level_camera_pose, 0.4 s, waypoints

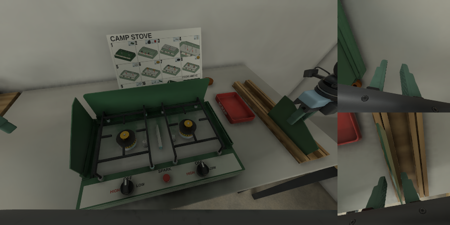R 449 360 279, 1 100 0, 98 -1 21, 28. L -409 262 182, 1 100 1, -98 0 21, 26. Base. Head 0 49. Camera 1319, 0 76 65, 100 0 0
R612590320501600500598499521028 L398565296501600501402500521026 B500500500 E500500

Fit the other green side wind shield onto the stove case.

R612593320501600500598499521028 E501500
